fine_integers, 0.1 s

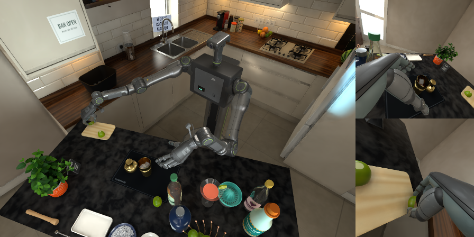R 910 -571 28, -1 -17 -98, 97 -23 3, 24, tips 18 27 148, 18 85 149, 8 52 84, -12 48 76, -25 47 68. L 804 171 240, 19 -77 -61, -97 -25 2, 114, tips 18 13 147, 25 -124 148, 5 -125 149, -15 -125 145, -33 -123 122. Camera 1159 586 1097, -51 -45 -73, -66 75 -1
90955,-57056,2752,23589,18606,-1717,2352,1813,2711,14791,1810,8511,14922,766,5174,8447,-1190,4816,7573,-2522,4728,6805,80436,17120,23974,19091,-14673,9256,11420,1791,1260,14701,2509,-12410,14842,473,-12451,14910,-1493,-12522,14468,-3342,-12299,12237

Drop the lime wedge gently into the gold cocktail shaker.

90853,-57549,2663,23589,18601,-1716,820,1814,3079,14763,1823,8119,14891,765,5174,8181,-1190,4816,7273,-2522,4728,6505,80451,17119,23969,19092,-14672,9256,11420,1790,1258,14702,2509,-12407,14843,473,-12447,14911,-1494,-12521,14468,-3343,-12297,12238
